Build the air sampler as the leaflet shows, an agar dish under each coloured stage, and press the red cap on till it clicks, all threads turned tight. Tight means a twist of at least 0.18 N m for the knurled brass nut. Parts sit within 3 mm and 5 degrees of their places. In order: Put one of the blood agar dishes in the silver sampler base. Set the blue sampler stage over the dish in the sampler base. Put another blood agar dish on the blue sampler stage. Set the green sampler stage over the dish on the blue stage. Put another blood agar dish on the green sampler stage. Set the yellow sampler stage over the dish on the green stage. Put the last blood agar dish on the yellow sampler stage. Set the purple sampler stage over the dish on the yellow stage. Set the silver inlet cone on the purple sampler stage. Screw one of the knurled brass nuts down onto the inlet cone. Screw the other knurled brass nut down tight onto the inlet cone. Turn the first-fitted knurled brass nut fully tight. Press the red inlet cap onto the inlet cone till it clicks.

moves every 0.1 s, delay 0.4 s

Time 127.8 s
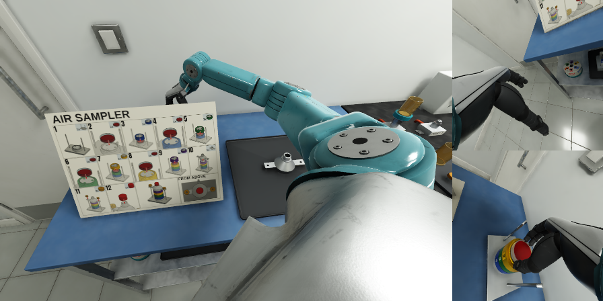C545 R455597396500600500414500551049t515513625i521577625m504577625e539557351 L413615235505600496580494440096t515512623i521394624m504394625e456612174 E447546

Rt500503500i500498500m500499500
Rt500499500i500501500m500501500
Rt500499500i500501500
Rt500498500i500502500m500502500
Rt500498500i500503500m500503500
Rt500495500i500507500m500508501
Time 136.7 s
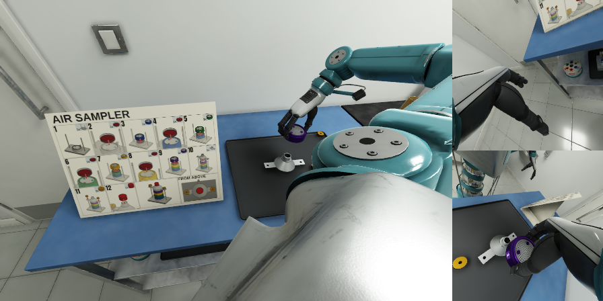C545 R556591366501600500407501464068t515503625i521585625m504585625e603523315 L413615235505600496580494440096t515512623i521394624m504394625e456612174 E447546

R449488515500515501500
R449489515500515501500
R449490515500515500500
R449491516501515500500
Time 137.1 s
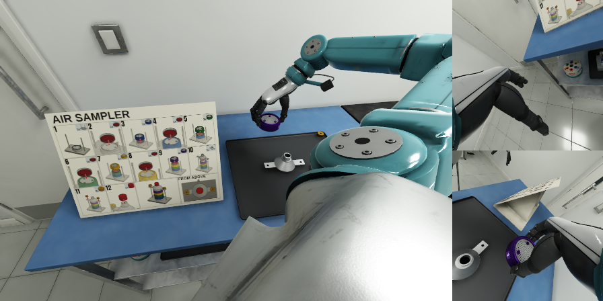C545 R534585372501600500401501486068t515503625i521585625m504585625e598523322 L413615235505600496580494440096t515512623i521394624m504394625e456612174 E447546

R448493517501516501500
R448494516500516501500
R448496516500515501500
R448497516501515500500
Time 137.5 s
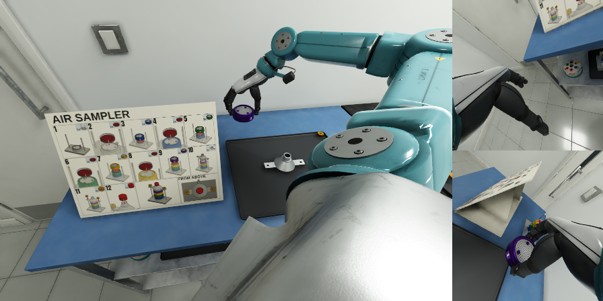C545 R512581379501600499400501508068t515503625i521585625m504585625e590527332 L413615235505600496580494440096t515512623i521394624m504394625e456612174 E447546

R448497516501515500500
R448498516500515500500
R448500516500513500500
R450502516501511500500
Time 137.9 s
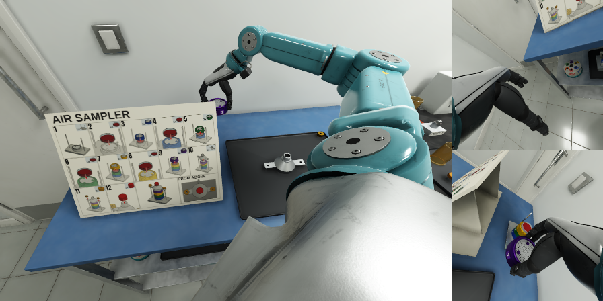C545 R489579385500600499405500530068t515503625i521585625m504585625e576538343 L413615235505600496580494440096t515512623i521394624m504394625e456612174 E447546

R458505513501507500500
R469508510501504499500
R482509506
R492508503501500500500
